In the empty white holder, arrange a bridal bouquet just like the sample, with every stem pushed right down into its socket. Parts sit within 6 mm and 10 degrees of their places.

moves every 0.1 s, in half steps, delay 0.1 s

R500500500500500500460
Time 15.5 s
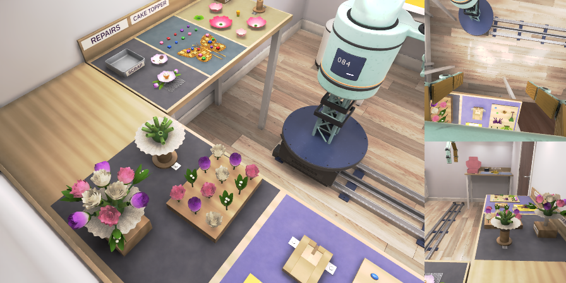C550 R637611377500600500577500436176e651463476

R494502498500502500460
R484508498500502500460
R463516496497506498500
R442526495492510494460
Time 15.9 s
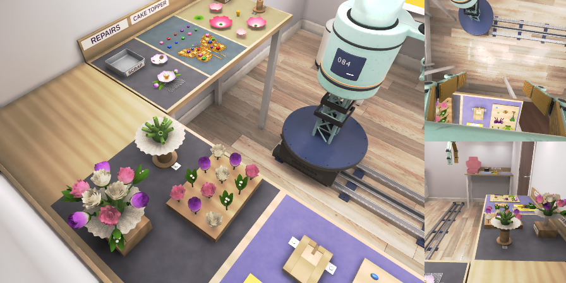C550 R633613376501600499574498433142e649464475

R422534496484516491460
R415538496474518491460
R410538495467520494460
R408538498465520497460
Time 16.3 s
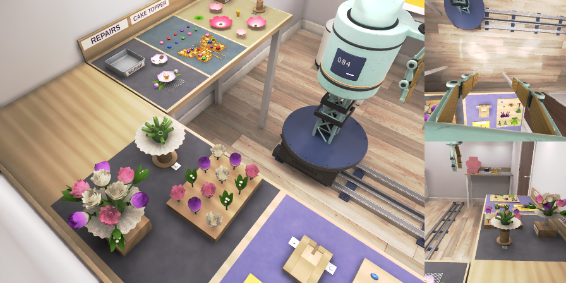C550 R617620375506599484566484427091e640464477

R403542495467522506460
R400542495467522511468
R397542496472522519500
R395546496475524524500
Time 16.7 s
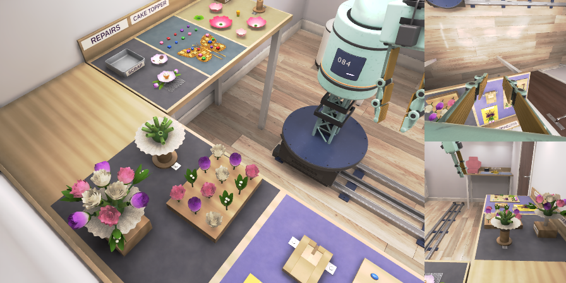C550 R594630374496592461555469422045e632464479

R397546496479522529500
R396548495483522534500
R396548495486520537500
R396554497489518536500
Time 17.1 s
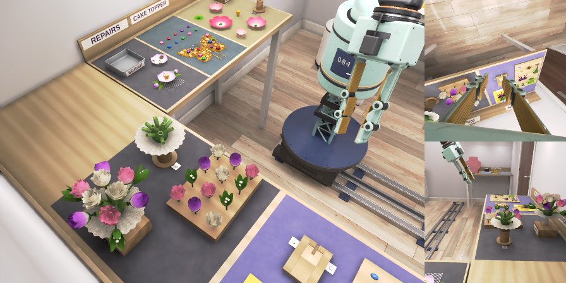C550 R576637372475585453551470419045e626469472

R398556499492518539500
R405548492495518541500
R414544490500516542500
R417542490505516541500
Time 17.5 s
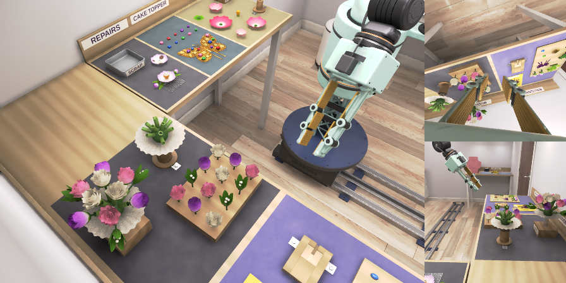C550 R554649370448573455548482414045e620479456

R420542488508516540500
R424544485508516540500
R426544484507516535500
R430544482506514526500
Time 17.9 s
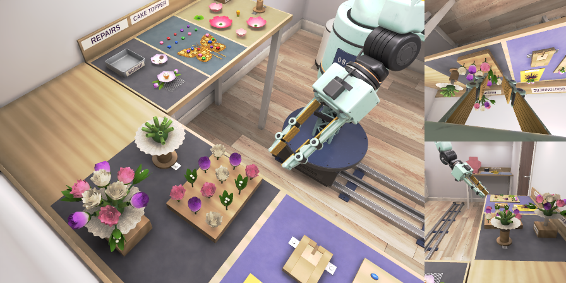C550 R539656368430562464542496410045e615494438

R444536482504510515500
R463526486501506508500
R483512493
hold
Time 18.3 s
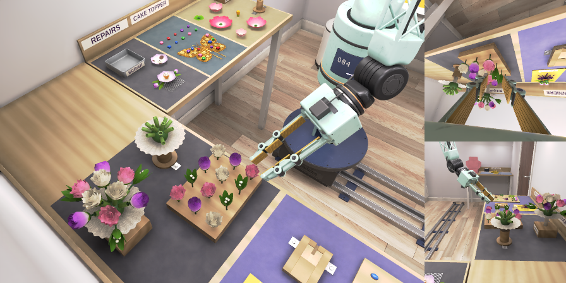C550 R531662365424558469538500407045e611503430

R500500497
hold
hold
hold
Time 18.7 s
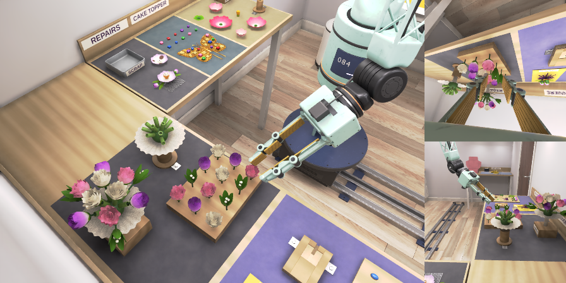C550 R530662365424558469538500407045e611503430

R485510494
R468522487
R454534482
R454532482
